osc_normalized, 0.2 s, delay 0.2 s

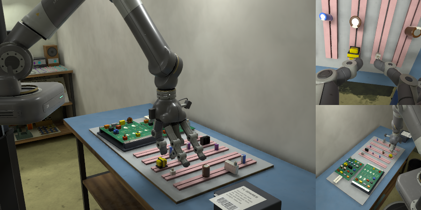R 549 -44 888, 0 -1 -100, 64 -77 1, 22, tips 0 -24 176, 30 125 157, 0 22 178, -30 120 161. Base. Camera 580 -985 1301, -6 96 -27, 100 5 -3

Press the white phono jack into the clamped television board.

[0.012, -0.016, -0.043, 0.006, 0.002, -0.019, 0.71, 0.000, 0.000, 0.000, 0.000, 0.000, 0.000, 0.000, 0.000, 0.000, 0.000, 0.000, 0.000, 0.000, 0.000, 0.000]
